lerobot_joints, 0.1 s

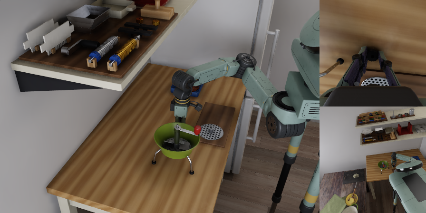R joints 75 99 -78 119 -76 96 -127, 625 -105 19, 0 0 -100, -13 -99 0, 28. Torso joints 556. Base. Camera 638 1049 945, 6 -82 -57, -100 -7 0
{"j1.pos": 75.3, "j2.pos": 99.4, "j3.pos": -78.0, "j4.pos": 118.8, "j5.pos": -76.0, "j6.pos": 96.0, "j7.pos": -127.5, "grip.pos": 23, "t1.pos": 555.6, "forward.pos": 0.0, "left.pos": 0.0, "turn_left.pos": 0.0}

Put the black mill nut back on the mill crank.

{"j1.pos": 75.3, "j2.pos": 99.9, "j3.pos": -77.2, "j4.pos": 118.5, "j5.pos": -75.3, "j6.pos": 96.5, "j7.pos": -127.5, "grip.pos": 0, "t1.pos": 555.7, "forward.pos": 0.0, "left.pos": 0.0, "turn_left.pos": 0.0}
